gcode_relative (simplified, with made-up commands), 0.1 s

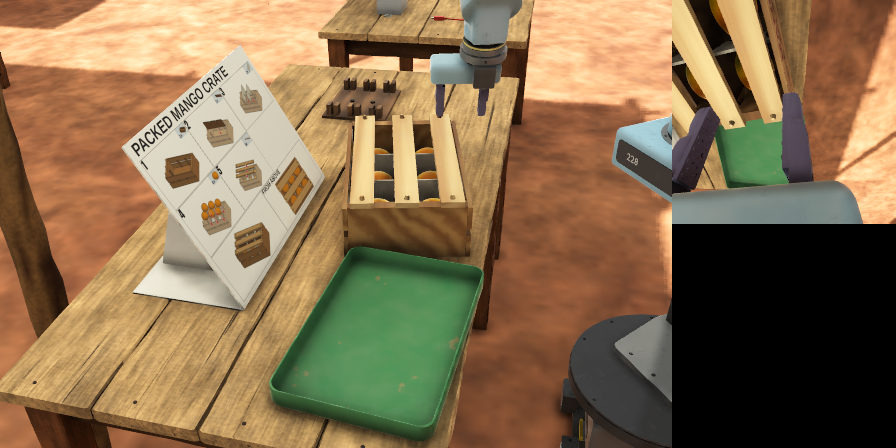R 528 -37 225, -6 -15 -99, -92 40 -1, 54. Camera 1093 902 708, -27 -80 -54, -94 35 -4

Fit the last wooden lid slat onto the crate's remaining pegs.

G4 P0
